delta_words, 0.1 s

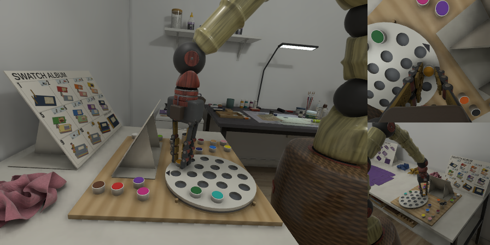R 10 247 467, -1 100 0, -83 -1 56, 26. Base. Camera 299, 2 28 96, 100 -8 0

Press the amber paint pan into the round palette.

R near 1 tipaway 0 open 15 B500500500
